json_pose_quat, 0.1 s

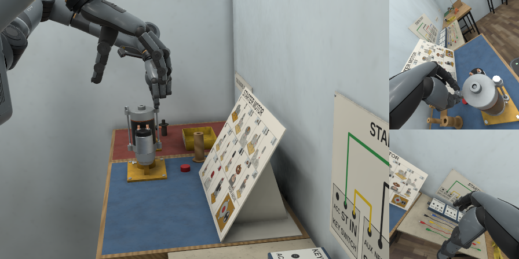R 502 -219 1285, 0 0 -100, 100 0 0, 96, tips 17 -13 122, 29 106 123, 6 107 125, -18 107 121. L 446 435 1062, 1 0 -100, -44 90 -1, 0, tips 15 -37 123, 24 -58 124, 6 -45 63, -13 -42 57. Base. Camera 675 -1080 1461, -7 95 -31, 100 6 -5
{"right": {"position": [0.502, -0.219, 1.285], "rotation": [0.000, 0.707, 0.707, 0.000], "gripper": 0.096, "thumb": [0.017, -0.013, 0.122], "index": [0.029, 0.106, 0.123], "middle": [0.006, 0.107, 0.125], "ring": [-0.018, 0.107, 0.121]}, "left": {"position": [0.446, 0.435, 1.062], "rotation": [0.007, -0.226, 0.974, -0.002], "gripper": 0.000, "thumb": [0.015, -0.037, 0.123], "index": [0.024, -0.058, 0.124], "middle": [0.006, -0.045, 0.063], "ring": [-0.013, -0.042, 0.057]}, "base": [0.000, 0.000, 0.000]}

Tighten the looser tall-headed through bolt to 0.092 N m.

{"left": {"position": [0.447, 0.436, 1.062], "rotation": [0.007, -0.228, 0.974, -0.003], "thumb": [0.022, -0.068, 0.108], "index": [0.023, -0.029, 0.108], "ring": [-0.013, -0.041, 0.058]}, "base": [0.000, 0.000, -0.001]}
